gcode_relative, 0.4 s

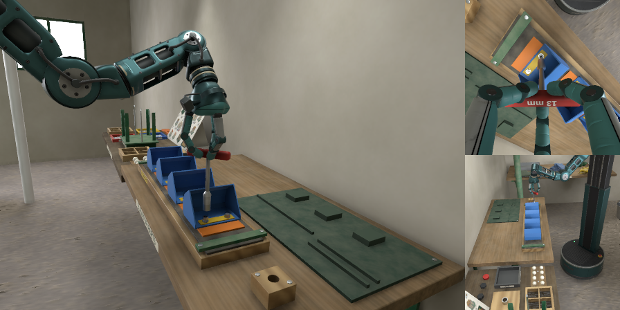R 458 -309 1067, 1 0 -100, 48 88 0, 20, tips 0 -16 150, 14 8 149, -20 12 153. Base. Camera -139 -617 1242, 90 36 -26, 39 -92 4

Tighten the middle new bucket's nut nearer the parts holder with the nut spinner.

G91 G1 X20.5 Y-42.2 Z5.3 A0.1 B-2.0 C0.9 S5.0
